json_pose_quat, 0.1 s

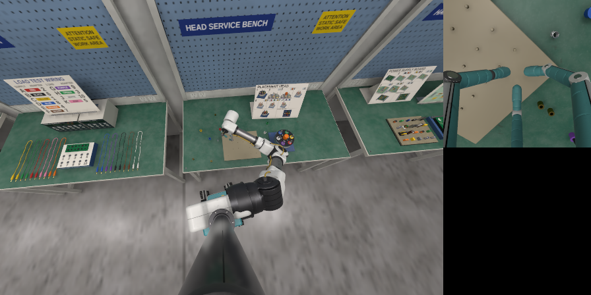R 511 -214 82, 1 1 -100, 100 4 1, 25, tips 0 -18 199, 16 9 199, -17 9 200. Base. Camera 31 -24 1180, 35 -9 -93, -26 -96 0
{"arm": {"position": [0.511, -0.214, 0.082], "rotation": [0.001, -0.693, -0.721, -0.005], "gripper": 0.025, "thumb": [0.000, -0.018, 0.199], "index": [0.016, 0.009, 0.199], "middle": [-0.017, 0.009, 0.200]}, "base": [0.000, 0.000, 0.000]}

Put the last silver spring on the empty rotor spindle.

{"arm": {"position": [0.531, -0.150, 0.059], "rotation": [0.000, -0.691, -0.722, -0.006], "gripper": 0.024}}
